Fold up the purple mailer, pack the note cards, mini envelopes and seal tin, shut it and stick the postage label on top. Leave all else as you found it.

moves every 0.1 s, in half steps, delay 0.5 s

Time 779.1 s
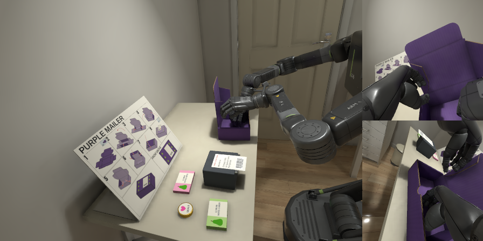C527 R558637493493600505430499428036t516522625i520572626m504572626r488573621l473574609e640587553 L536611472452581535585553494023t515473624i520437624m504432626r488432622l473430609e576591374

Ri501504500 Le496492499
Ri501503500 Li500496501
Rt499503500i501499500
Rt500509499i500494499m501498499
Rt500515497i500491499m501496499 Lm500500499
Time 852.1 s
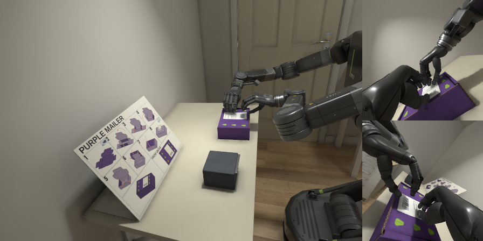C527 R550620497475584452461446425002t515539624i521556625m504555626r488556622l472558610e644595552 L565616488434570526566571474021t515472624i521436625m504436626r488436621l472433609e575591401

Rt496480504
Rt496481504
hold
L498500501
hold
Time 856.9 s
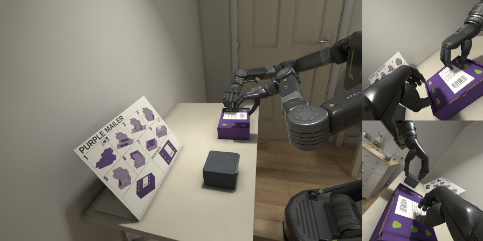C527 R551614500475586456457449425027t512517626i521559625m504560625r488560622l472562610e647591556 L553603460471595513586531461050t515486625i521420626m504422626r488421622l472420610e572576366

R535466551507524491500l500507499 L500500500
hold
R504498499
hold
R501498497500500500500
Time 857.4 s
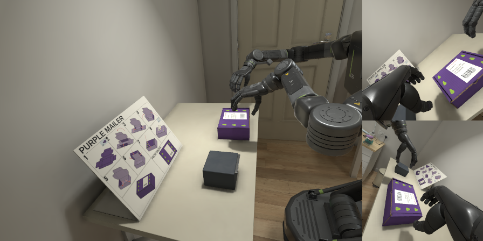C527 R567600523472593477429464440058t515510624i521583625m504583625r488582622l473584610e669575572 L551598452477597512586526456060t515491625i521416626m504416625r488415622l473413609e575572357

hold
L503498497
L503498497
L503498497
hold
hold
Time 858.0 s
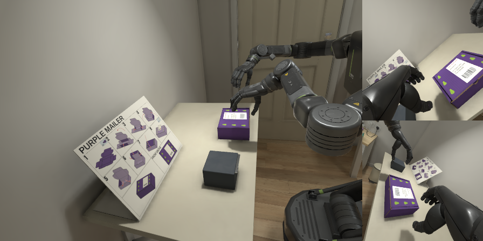C527 R569598525473594479426465442060t515509624i521584625m504584625r488585622l473587609e672573572 L551598452477597512586526456060t515491625i521416626m504416625r488415622l473413609e575572357

hold
hold
hold
hold
hold
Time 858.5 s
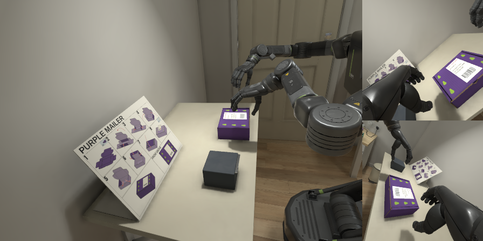C527 R569598525473594479426465442060t515509624i521584625m504584625r488585622l473587609e672573572 L551598452477597512586526456060t515491625i521416626m504416625r488415622l473413609e575572357

hold
R502498499
hold
hold
hold
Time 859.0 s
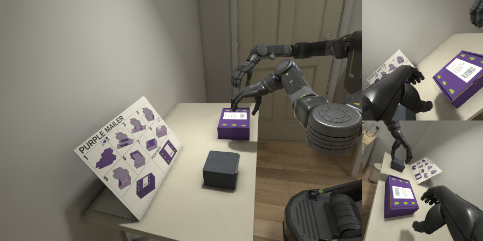C527 R569598525473594479426465442060t515509624i521584625m504584625r488585622l473587609e672573572 L551598452477597512586526456060t515491625i521416626m504416625r488415622l473413609e575572357

done
